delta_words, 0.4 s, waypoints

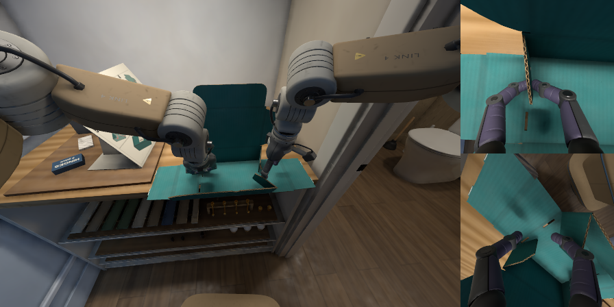R 131 357 344, 0 98 19, -63 15 -76, 49, tips 0 -34 147, 0 32 147. L -91 399 375, -4 88 48, 98 -6 18, 0, tips 0 -3 142, 0 -17 142. Base. Head 1 40. Camera 415, 0 65 76, 100 0 0

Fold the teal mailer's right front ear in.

R left 24 down 21 near 23 tipnear 2 cw 15 tipleft 4 open 1t500500500i500501500 L down 14 near 1 tipnear 1t500494498i500513498 B500500500 E499500
